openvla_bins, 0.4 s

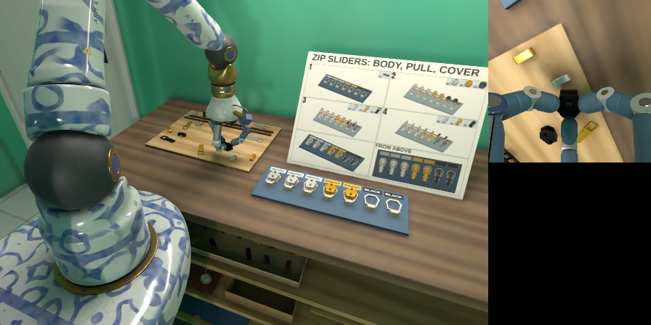R -49 -45 846, 1 82 58, -99 11 -13, 22, tips 0 -20 132, 16 9 132, -15 9 132. Base. Camera 496, -2 -82 -57

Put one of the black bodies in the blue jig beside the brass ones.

195 147 98 128 171 159 12 128 128 128 128 128 128 128 128 128 128 128 128
